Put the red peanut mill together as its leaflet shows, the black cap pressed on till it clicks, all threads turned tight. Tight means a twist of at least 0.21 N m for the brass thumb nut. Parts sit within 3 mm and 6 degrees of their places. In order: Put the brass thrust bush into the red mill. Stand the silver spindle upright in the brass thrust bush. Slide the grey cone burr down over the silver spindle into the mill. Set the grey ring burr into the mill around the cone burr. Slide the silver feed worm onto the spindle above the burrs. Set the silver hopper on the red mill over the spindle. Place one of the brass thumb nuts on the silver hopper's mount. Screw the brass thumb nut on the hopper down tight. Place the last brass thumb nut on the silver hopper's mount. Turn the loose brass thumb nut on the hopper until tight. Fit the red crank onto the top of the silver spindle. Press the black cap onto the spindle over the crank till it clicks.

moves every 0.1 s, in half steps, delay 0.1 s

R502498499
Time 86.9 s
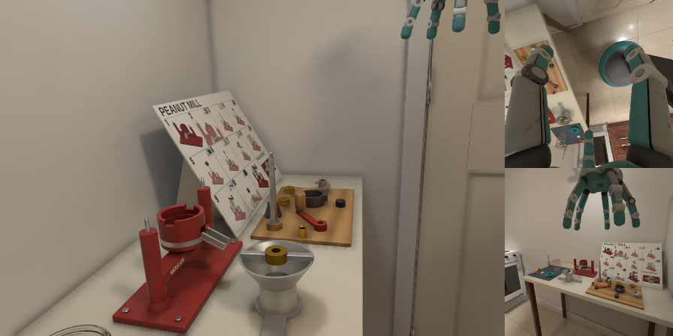C515 R593486421500600500509500400158t500410647i585472647m553573647r447573647l415472647e633379339

B503496500
B510485500
B518473500
B522467500
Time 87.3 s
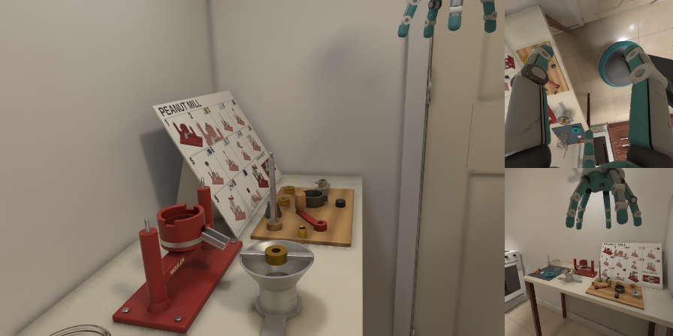C515 R590485424500600500509500400158t500410647i585472647m553573647r447573647l415472647e631379342

B521469500
R499500498 B514479500
hold
hold
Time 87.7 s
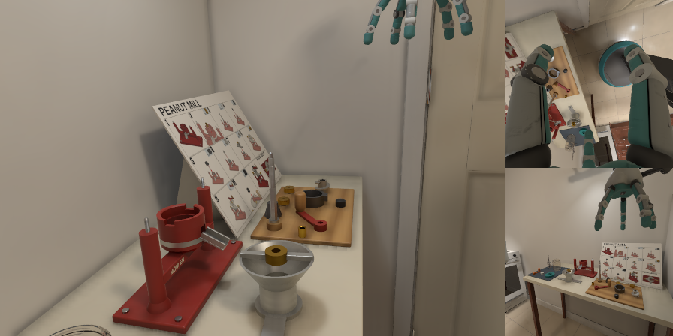C515 R579487437501600499509499400158t500410647i585472647m553573647r447573647l415472647e621379354

hold
hold
hold
hold
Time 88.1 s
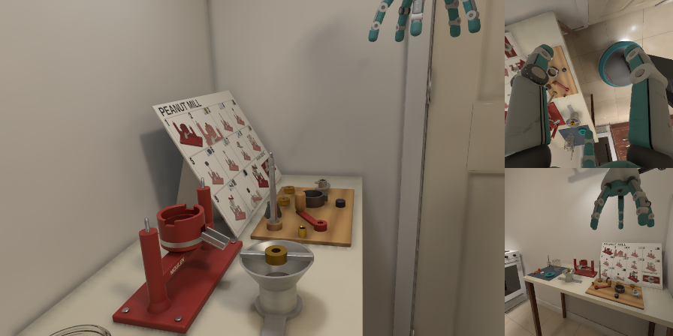C515 R581486435500600500509500400158t500410647i585472647m553573647r447573647l415472647e622379353

hold
hold
R489518499498510501500
R473542502498524504500
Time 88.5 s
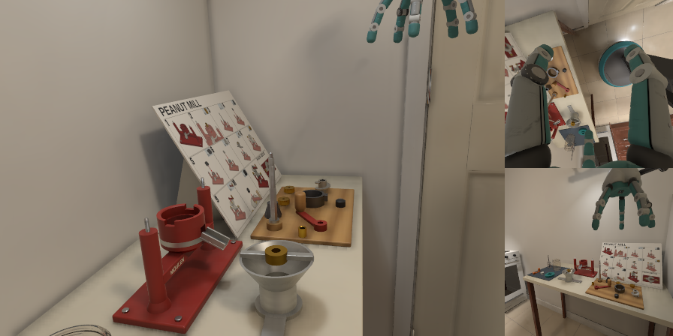C515 R581487436500600500508500400158t500410647i585472647m553573647r447573647l415472647e622379354

R460562506495550507500
R456572507492576509500
R456574507488588510500
R459572504487590509500
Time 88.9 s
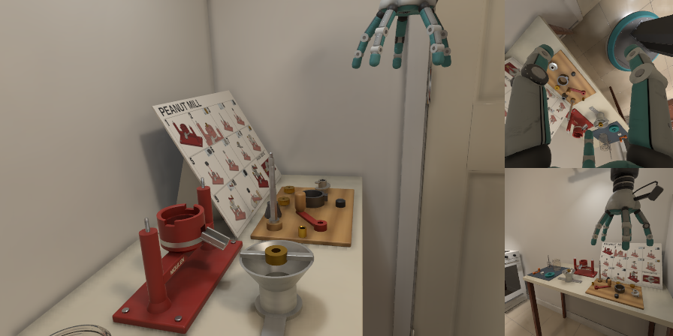C515 R572501437494600496464494407158t500410647i585472647m553573647r447573647l415472647e616382362

R457572506485588507500
R454570505485580507500
R459556504488554505500
R470538502494526502500
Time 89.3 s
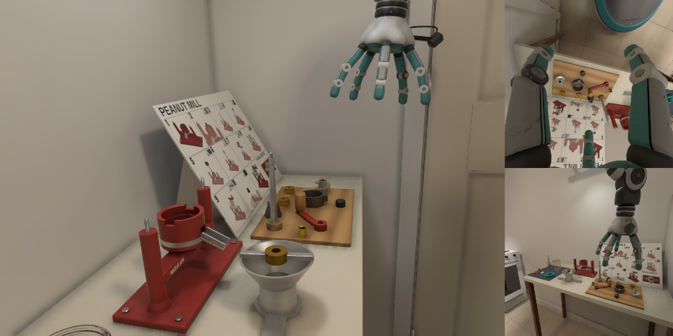C515 R563515438485599492420483443158t500410647i585472647m553573647r447573647l415472647e610389374

R484518500
hold
hold
R503496497500500500500
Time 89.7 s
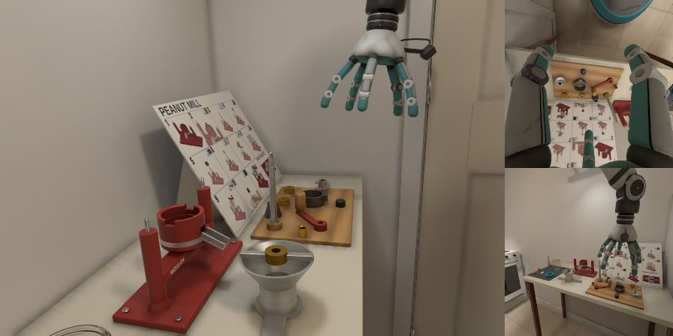C515 R558521439483598491414481453158t500410647i585472647m553573647r447573647l415472647e607393377

hold
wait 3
R502498496
hold
hold
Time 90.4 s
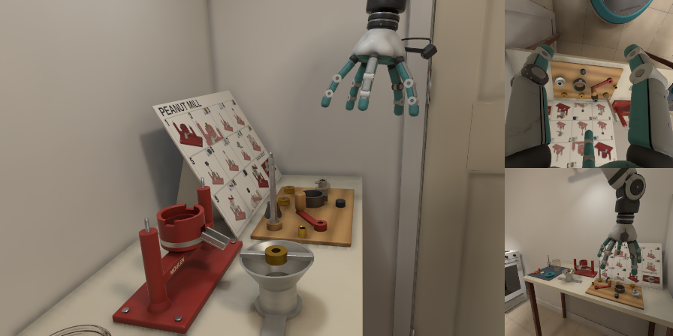C515 R558521438484598491414481453158t500410647i585472647m553573647r447573647l415472647e607392377

hold
R491508487t500503500i497501500m498497500r502497500l503501500
R478520472t500507500i493502500m496494500r504494500l507502500
R457532453t500510500i491503500m495492500r505492500l509503500
R442542439500504500500t500510500i490503500m494492500r506492500l510503500
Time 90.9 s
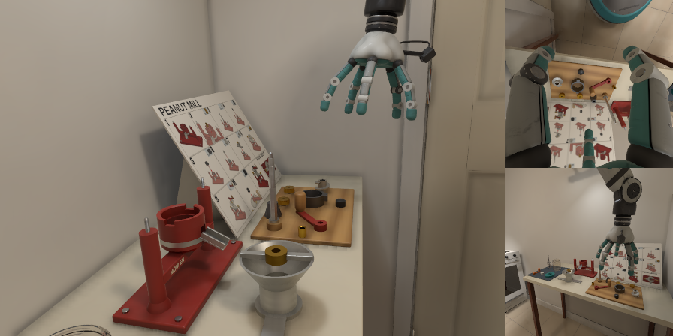C515 R556523435484598491414481453156t500414647i582473647m550569647r450569647l418473647e605393377

R435546432500526497500t500509500i490503500m494492500r506492500l510503500
R435542432500548494500t500506500i490503500m494492500r506492500l510503500
R447534442500558494500t500505500i490503500m494491500r506491500l510503500
R461526455502564496500t500505500i490504500m494491500r506491500l510504500
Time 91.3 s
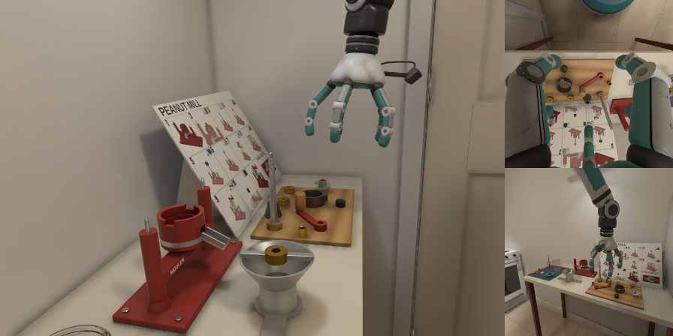C515 R544532423485599493408483465134t500425647i571477647m544560647r456560647l429477647e596395374

R467524462500566497500t500507500i490504500m493491500r507491500l510504500
R470522465502562499500t500508500i490504500m493491500r507491500l510504500
R471520467502560499500t500508500i489503500m493491500r507491500l511503500
R472520468502562499500t500508500i489503500m493491500r507491500l511503500
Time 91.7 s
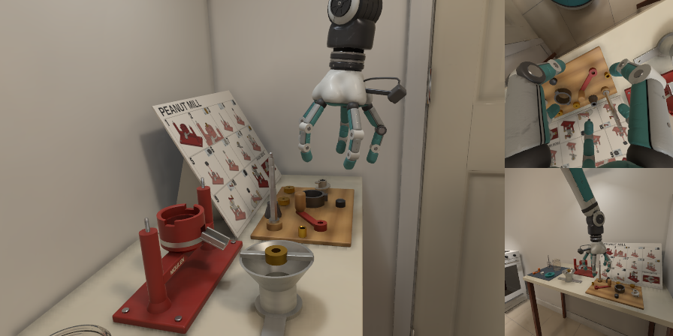C515 R534539413487599502402487517108t500434647i557482647m535548647r465548647l443482647e589397370

R474522470503560500500t500509500i489503500m493491500r507491500l511503500
R475522471503558503500t500509500i489504500m493491500r507491500l511504500
R475522471503558503500t500509500i489504500m493490500r507490500l511504500
R475530471504556505500t500509500i488504500m493490500r507490500l512504500
